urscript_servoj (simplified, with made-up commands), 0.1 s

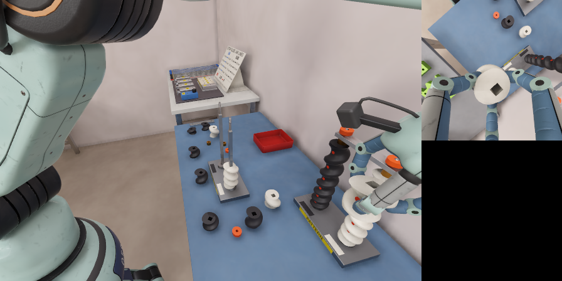R joints 43 34 60 17 89 -48, 443 -342 385, 2 25 -97, 100 4 3, 36, tips 0 -24 146, 22 14 145, -24 14 145. Torso joints 269. Base. Camera 166 -381 619, 41 72 -56, 84 -53 -7
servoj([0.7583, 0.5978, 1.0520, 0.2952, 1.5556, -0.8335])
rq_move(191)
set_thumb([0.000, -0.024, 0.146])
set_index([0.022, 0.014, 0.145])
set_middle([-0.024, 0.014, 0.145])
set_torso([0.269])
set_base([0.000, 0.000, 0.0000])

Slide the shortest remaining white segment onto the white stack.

servoj([0.7567, 0.5963, 1.0533, 0.2945, 1.5549, -0.8318])
rq_move(217)
set_thumb([0.000, -0.020, 0.144])
set_index([0.009, 0.010, 0.140])
set_middle([-0.009, 0.009, 0.140])
set_base([0.004, 0.021, 0.0000])
